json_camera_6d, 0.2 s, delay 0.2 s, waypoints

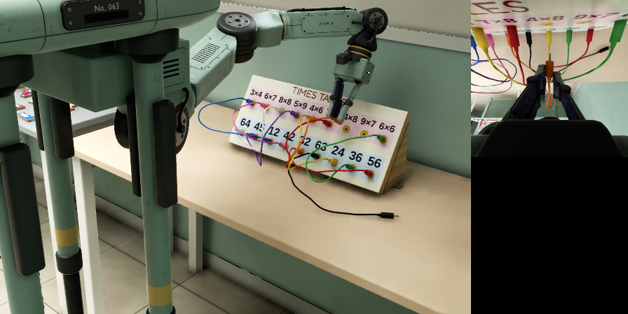R 262 -110 1375, -32 94 5, 74 29 -61, 13. Base. Camera 636, 3 -92 -40
{"arm": {"position": [0.262, -0.110, 1.375], "rotation": [0.588, 0.160, 0.793, 0.741, 0.287, -0.607], "gripper": 0.013}, "base": [0.000, 0.000, 0.000]}

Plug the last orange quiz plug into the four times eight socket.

{"arm": {"position": [0.277, -0.100, 1.401], "rotation": [0.557, 0.148, 0.817, 0.770, 0.278, -0.575], "gripper": 0.000}, "base": [0.000, 0.000, 0.000]}
